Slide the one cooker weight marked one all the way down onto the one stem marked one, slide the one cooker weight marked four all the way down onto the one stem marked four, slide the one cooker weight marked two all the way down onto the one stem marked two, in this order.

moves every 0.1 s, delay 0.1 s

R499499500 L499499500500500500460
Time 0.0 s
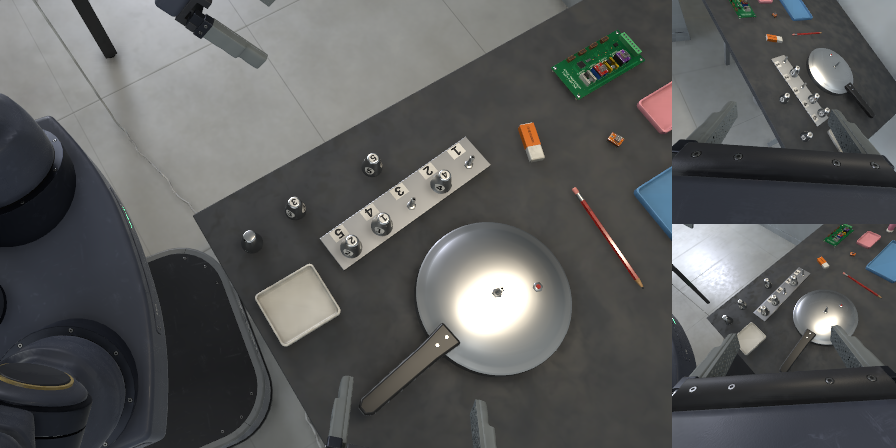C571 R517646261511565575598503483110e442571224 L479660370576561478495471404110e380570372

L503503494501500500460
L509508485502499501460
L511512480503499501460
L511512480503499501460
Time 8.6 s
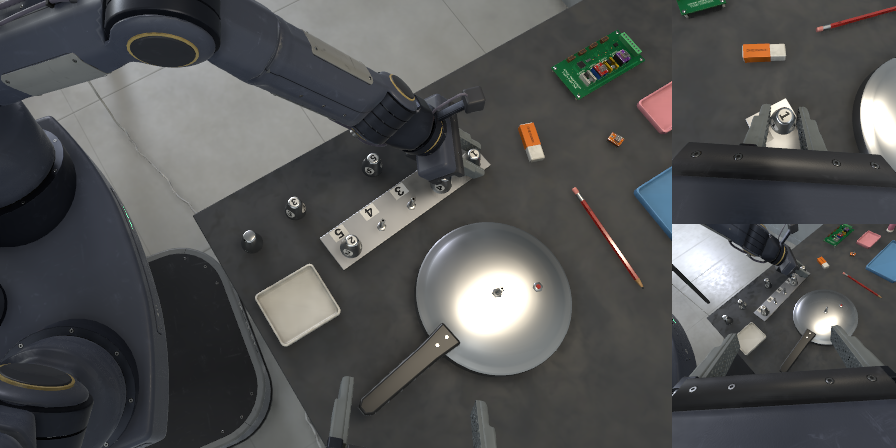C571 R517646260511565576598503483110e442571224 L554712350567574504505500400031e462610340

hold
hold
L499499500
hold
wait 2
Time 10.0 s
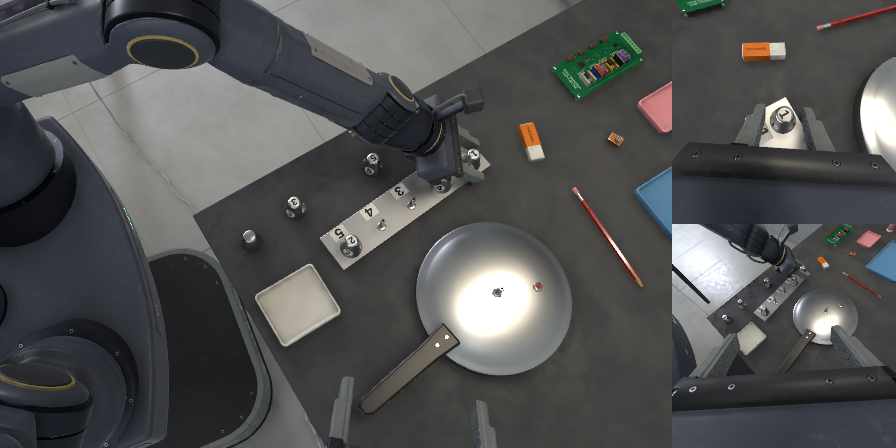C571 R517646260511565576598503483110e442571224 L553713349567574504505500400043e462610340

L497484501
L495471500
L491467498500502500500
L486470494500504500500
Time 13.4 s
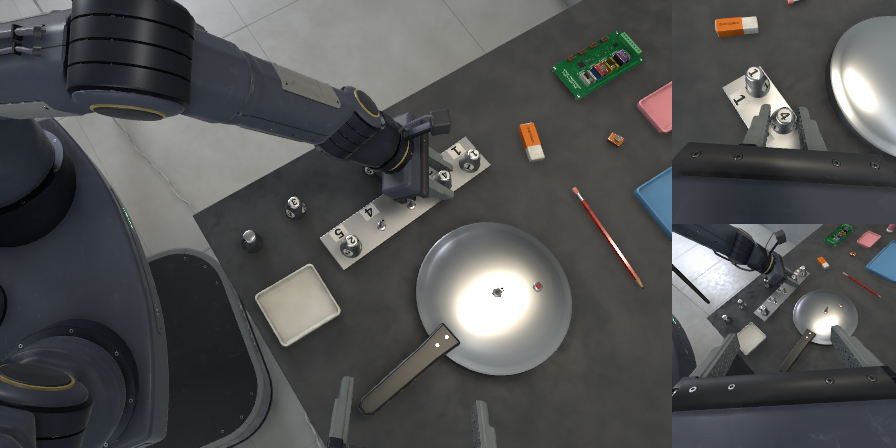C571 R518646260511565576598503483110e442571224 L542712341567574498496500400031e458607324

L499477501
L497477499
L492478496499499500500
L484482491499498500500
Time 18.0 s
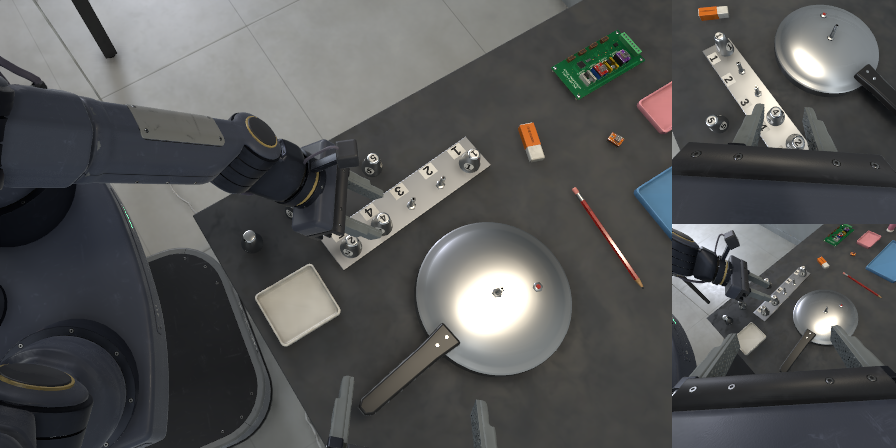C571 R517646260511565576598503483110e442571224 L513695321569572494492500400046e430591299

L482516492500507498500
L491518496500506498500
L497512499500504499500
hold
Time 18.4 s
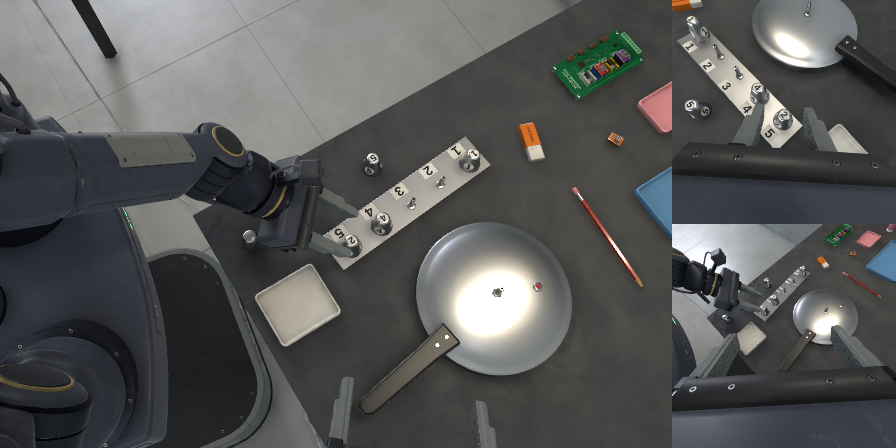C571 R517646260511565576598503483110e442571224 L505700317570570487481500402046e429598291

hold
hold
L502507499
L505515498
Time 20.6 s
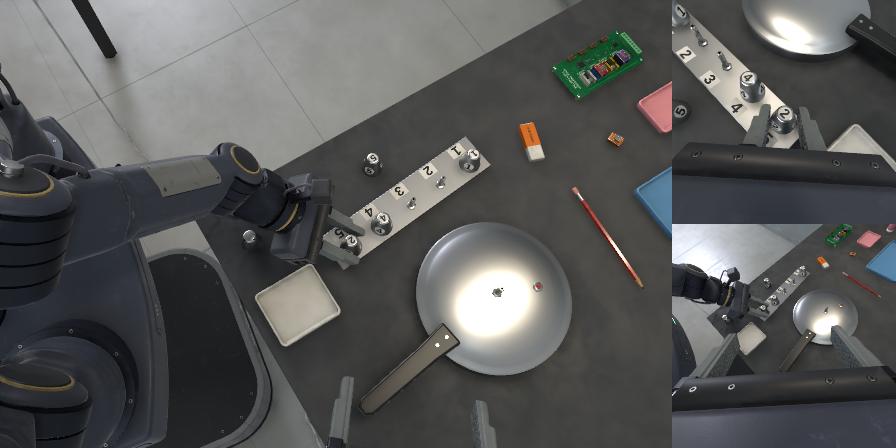C571 R517646260511565576598503483110e442571224 L508712316570570485479500402031e436609288

L499483500
L499478501e490480507
L500477502e490480509
L506478506
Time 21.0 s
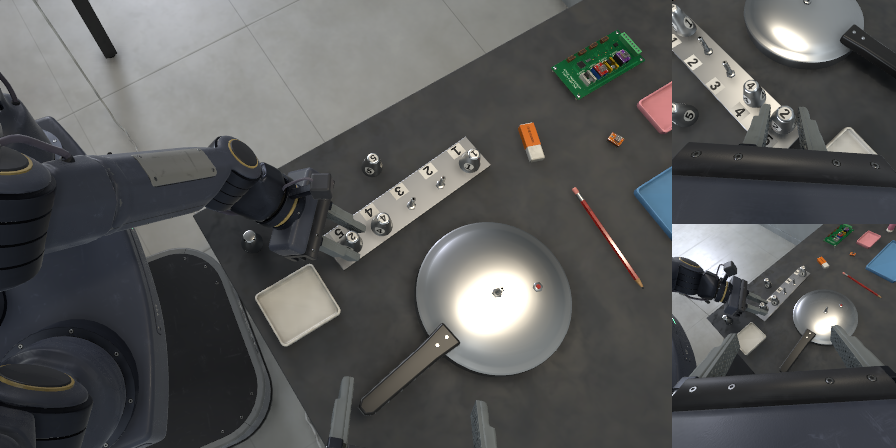C571 R517646260511565576598503483110e442571224 L508708316570570485479500402031e434604290

L515482512
L527488520
L535495526
L538498529e530504531
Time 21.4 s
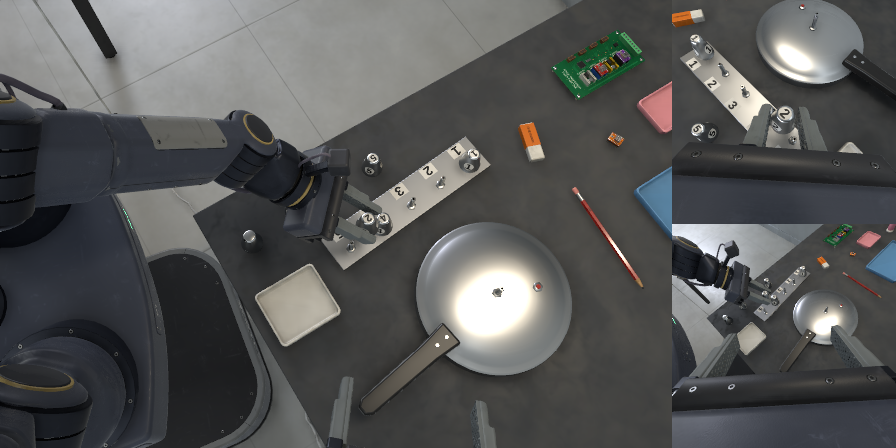C571 R517645260511565576598503483110e442571224 L515699321570570485479500402031e436597299

L539499529e529507531
L539500529e527509532
L537501528e525511531
L528506522e521514522
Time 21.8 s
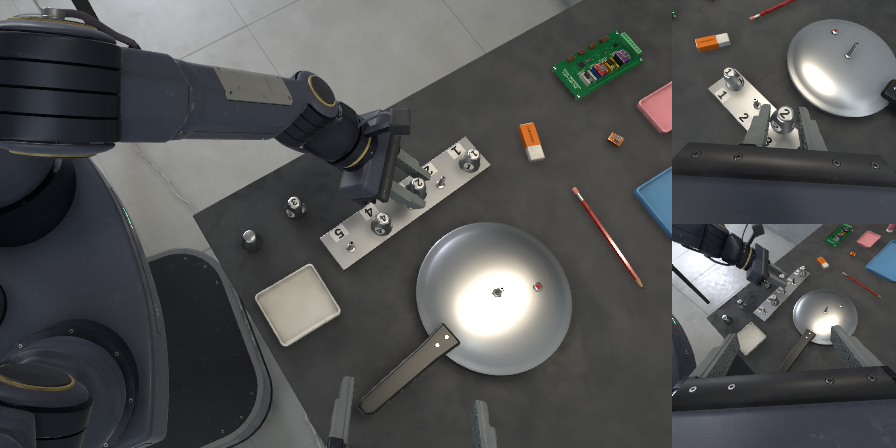C571 R518646260511565576598503483110e442571224 L533699334570570485479500402031e449599314

L518511514e516516512
L508511506e510513504
L502508502e506509500
L499503501
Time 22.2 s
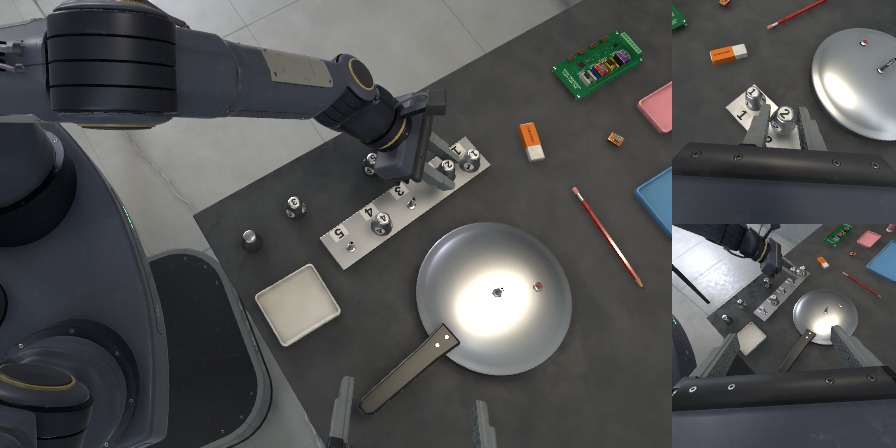C571 R518646260511565576598503483110e442571224 L542704341570570485479500402031e456605320

hold
hold
hold
L498500499
L499502499
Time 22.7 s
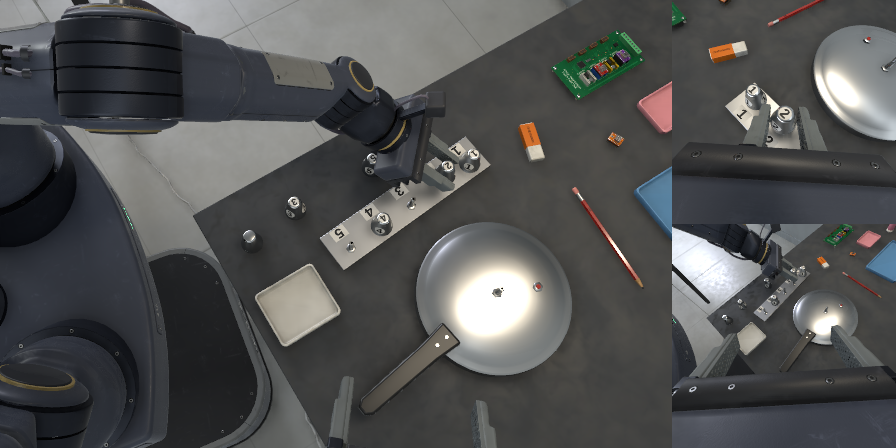C571 R517646260511565576598503483110e442571224 L542705341570570485479500402031e456606320

L499505500
L499507501
L499510500
L498512500
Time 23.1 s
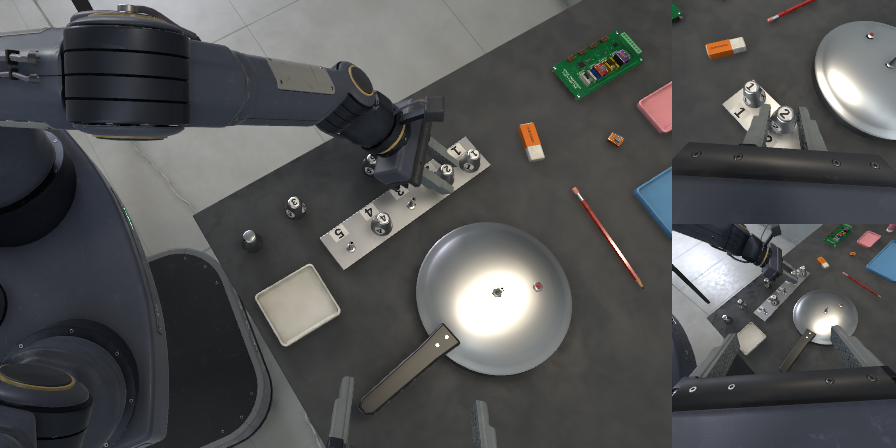C571 R517646260511565576598503483110e442571224 L542708340570570485479500402031e457608320

L498511501
L499508501
L499504500
hold
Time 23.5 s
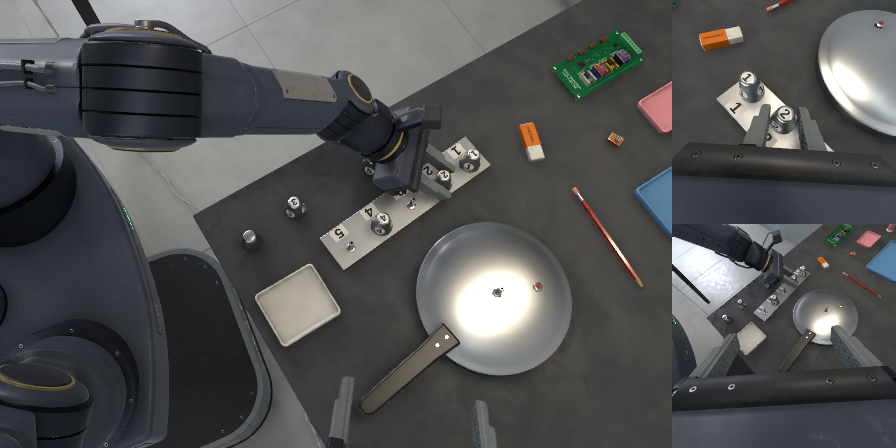C571 R517646260511565576598503483110e442571224 L542712340570570485479500402031e459612319

hold
L498501501500500501512
hold
L499501501500500500500
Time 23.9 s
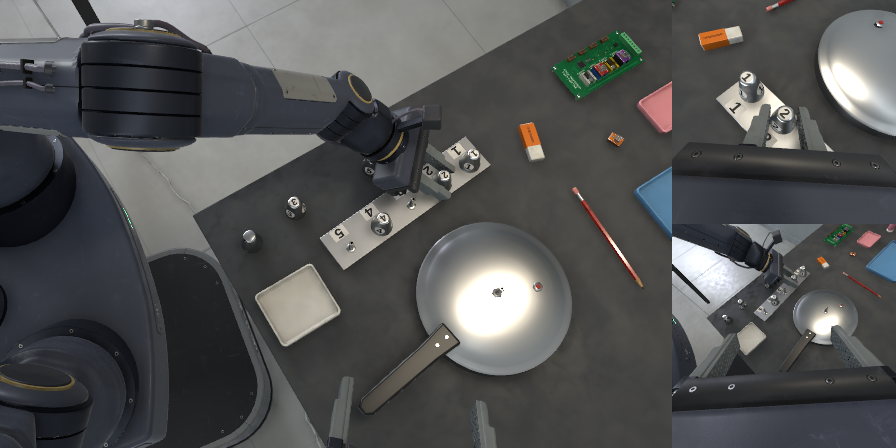C571 R517646260511565576598503483110e442571224 L542712340570570485479500402032e459612319

hold
hold
hold
L497487501500500500527
L494474501e489480501
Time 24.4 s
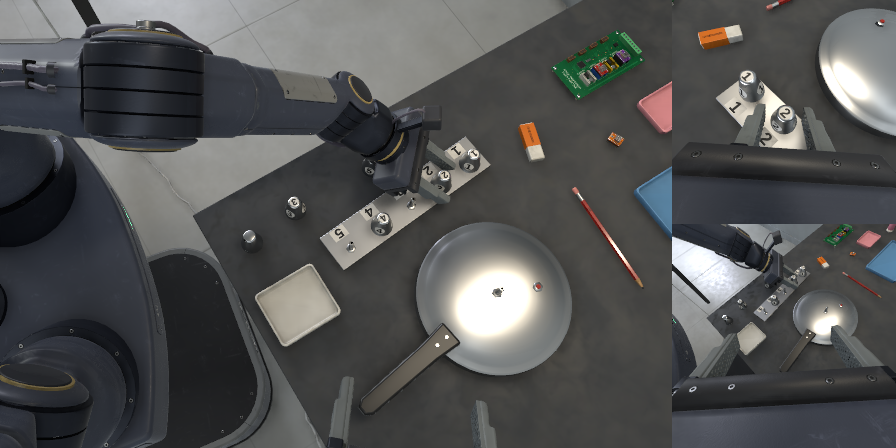C571 R517646260511565576598503483110e442571224 L542713340570570485479500402043e460612319

L487461503e481469502
L480455504e475462505
L471456507e471460507
L465462508e469463506
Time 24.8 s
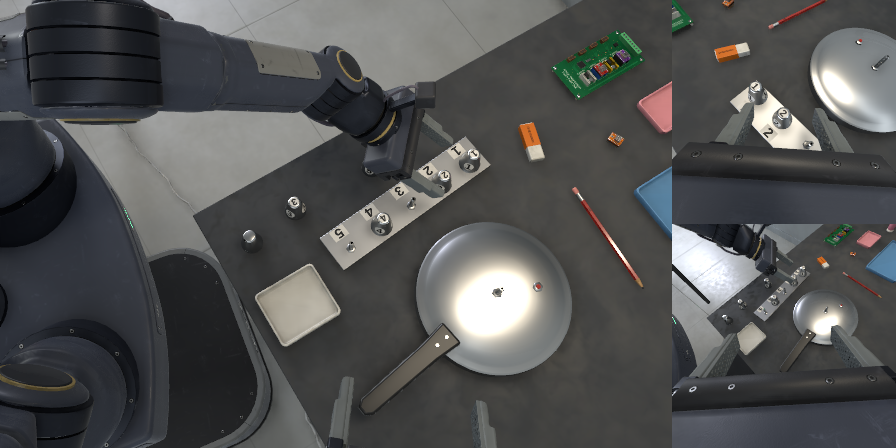C571 R517646260511565576598503483110e442571224 L537698341570570485479500402070e452599320

L468470508
L477480506
L487489504
hold
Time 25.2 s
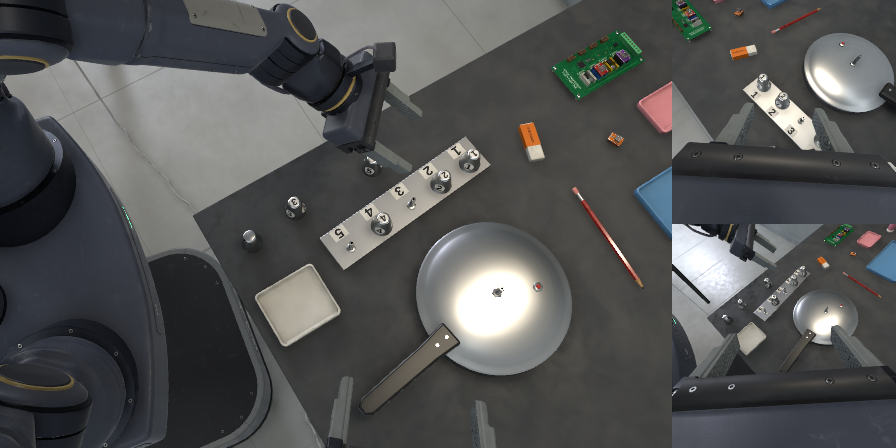C571 R517646260511565576598503483110e442571224 L524685344570570485479500402070e440586323

hold
hold
hold
hold
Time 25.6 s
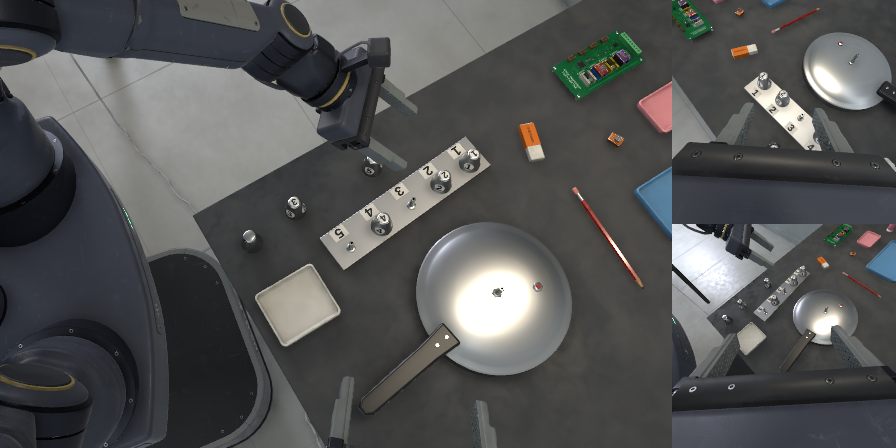C571 R518646260511565576598503483110e442571224 L524684344570570485479500402070e439585323

hold
hold
hold
hold
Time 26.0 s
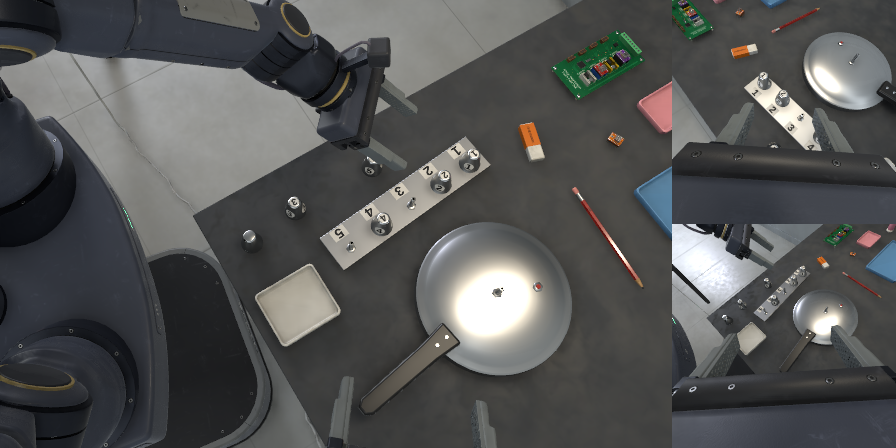C571 R517646260511565576598503483110e442571224 L524684344570570485479500402070e439585323

done
